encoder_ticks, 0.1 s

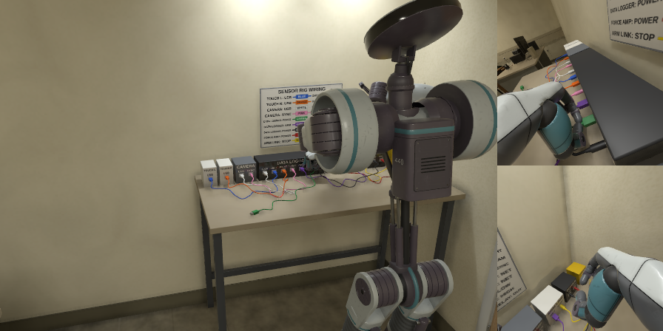R joints 81 57 -70 118 29 -101 133, 724 -331 327, 56 8 -82, 27 -96 9, 5, tips 24 40 133, 26 77 135, 9 54 93. L joints 81 -11 -88 33 43 -98 142, 842 -77 41, 20 -1 -98, 3 -100 1, 0, tips 23 -47 133, 28 -65 136, 9 -56 79. Torso joints 556. Base. Camera -958 671 817, 91 -21 -36, -23 -97 -2
2970,2699,1255,3386,2381,894,3556,5,24,40,133,26,77,135,9,54,93,2968,1928,1051,2428,2537,929,3666,0,23,-47,133,28,-65,136,9,-56,79,556,0,0,2048

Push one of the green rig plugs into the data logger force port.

2969,2699,1254,3386,2381,893,3557,10,24,36,133,25,80,135,9,54,92,2968,1934,1052,2441,2536,923,3669,1,24,-40,134,26,-75,135,9,-55,89,556,0,0,2048
